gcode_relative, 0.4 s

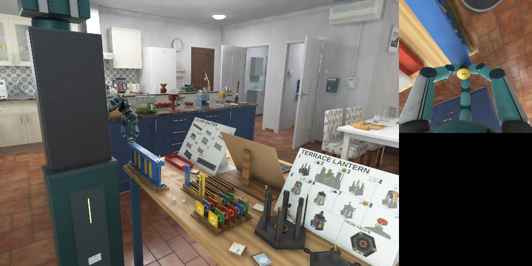R 329 -389 179, 0 0 -100, 89 46 0, 21, tips 0 -22 152, 14 8 152, -16 9 152. Base. Camera -1031 191 589, 74 -62 -25, -64 -77 2

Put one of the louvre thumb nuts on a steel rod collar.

G91 G1 X0.4 Y-0.3 Z-0.5 A0.1 B-0.3 C32.3 S24.2
M100 (thumb) 0.0 -4.0 0.6
M100 (index) 4.6 1.7 1.1
M100 (middle) -4.0 2.5 1.2
